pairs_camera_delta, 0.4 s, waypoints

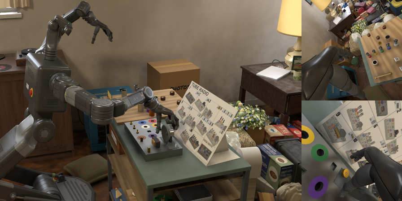R 81 145 2010, 14 98 11, 89 -18 42, 89, tips 14 -7 124, 23 97 127, 6 96 125, -10 40 66, -21 39 60. L -294 -360 2379, -1 92 39, -88 18 -44, 96, tips 15 12 123, 21 -106 124, 4 -106 125, -13 -107 122, -28 -104 102. Base. Camera 1006, 1 -92 -39

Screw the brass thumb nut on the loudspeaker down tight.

R: position x=+0 y=+8 z=+1 grip=-28 thumb thumb_x=+0 thumb_y=+13 thumb_z=+1 index index_x=+0 index_y=-16 index_z=-1 middle middle_x=+0 middle_y=-19 middle_z=+0 ring ring_x=+0 ring_y=+0 ring_z=+0 little little_x=+0 little_y=+0 little_z=+0 | L: position x=-1 y=+0 z=+1 rotation rx=+0.1 ry=+0.0 rz=+0.0 | base forward=+0 left=+0 turn_left=+0.0
